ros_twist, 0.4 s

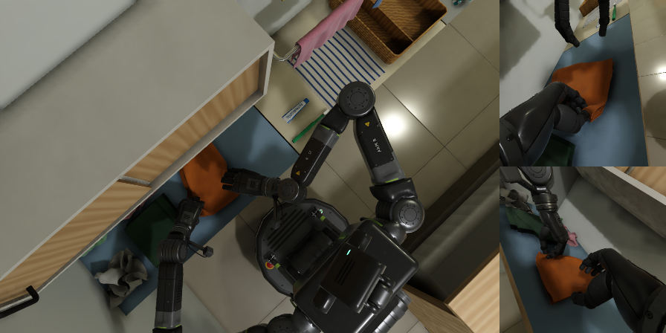R 437 42 99, 31 21 -93, 78 50 38, 50, tips 15 14 125, 21 79 125, 4 79 125, -13 80 122, -28 81 110. L 477 189 16, 5 -10 -99, -49 86 -11, 0, tips 17 -47 119, 21 -60 125, 5 -57 123, -12 -58 122, -27 -60 109. Base. Camera 361 56 1179, 8 -9 -99, -71 -70 0

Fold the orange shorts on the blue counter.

right_twist: {linear: {x: 0.000, y: 0.000, z: 0.000}, angular: {x: 0.00, y: 0.00, z: 0.00}}
right_gripper: {position: 0.050}
right_thumb: {thumb_x: 0.000, thumb_y: 0.000, thumb_z: 0.000}
right_index: {index_x: 0.000, index_y: 0.000, index_z: 0.000}
right_middle: {middle_x: 0.000, middle_y: 0.000, middle_z: 0.000}
right_ring: {ring_x: 0.000, ring_y: 0.000, ring_z: 0.000}
right_little: {little_x: 0.000, little_y: 0.000, little_z: 0.000}
left_twist: {linear: {x: 0.002, y: -0.005, z: -0.001}, angular: {x: -0.02, y: -0.02, z: 0.00}}
left_gripper: {position: 0.000}
left_thumb: {thumb_x: 0.001, thumb_y: -0.012, thumb_z: -0.004}
left_index: {index_x: -0.001, index_y: 0.012, index_z: -0.003}
left_middle: {middle_x: -0.001, middle_y: 0.011, middle_z: -0.002}
left_ring: {ring_x: 0.000, ring_y: 0.010, ring_z: 0.000}
left_little: {little_x: -0.001, little_y: 0.010, little_z: 0.000}
cmd_vel: {linear: {x: 0.000, y: 0.000}, angular: {z: 0.000}}
